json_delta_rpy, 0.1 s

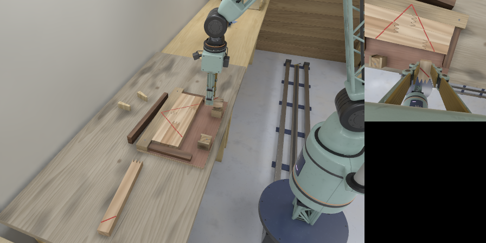R 603 24 117, 0 -3 -100, 7 -100 3, 38. Base. Camera 412 946 786, 25 -71 -66, -94 -34 0

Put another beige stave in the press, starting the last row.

{"arm": {"position": {"x": 1.8, "y": 25.6, "z": -0.1}, "rotation": {"roll": 0.0, "pitch": -0.1, "yaw": 9.1}, "grip": 0.16}}
